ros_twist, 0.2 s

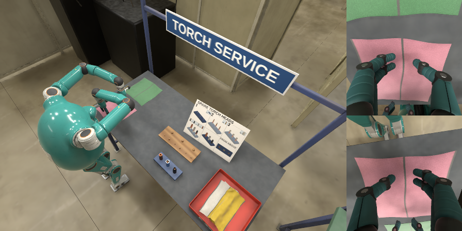R 270 115 901, 0 1 -100, 8 100 1, 37, tips 0 -28 146, 12 26 147, -12 27 147. L 451 96 901, -1 0 -100, -8 -100 0, 37, tips 0 27 146, 12 -27 147, -12 -26 147. Base. Camera -3 -947 2166, 41 41 -82, 70 -71 0

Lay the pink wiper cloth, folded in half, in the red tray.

right_twist: {linear: {x: 0.000, y: 0.003, z: -0.006}, angular: {x: 0.00, y: 0.00, z: 0.00}}
right_gripper: {position: 0.037}
right_thumb: {thumb_x: 0.000, thumb_y: 0.000, thumb_z: 0.000}
right_index: {index_x: 0.000, index_y: 0.000, index_z: 0.000}
right_middle: {middle_x: 0.000, middle_y: 0.000, middle_z: 0.000}
left_twist: {linear: {x: -0.001, y: 0.005, z: -0.005}, angular: {x: 0.00, y: 0.00, z: 0.00}}
left_gripper: {position: 0.037}
left_thumb: {thumb_x: 0.000, thumb_y: 0.000, thumb_z: 0.000}
left_index: {index_x: 0.000, index_y: 0.000, index_z: 0.000}
left_middle: {middle_x: 0.000, middle_y: 0.000, middle_z: 0.000}
cmd_vel: {linear: {x: 0.000, y: 0.000}, angular: {z: 0.00}}
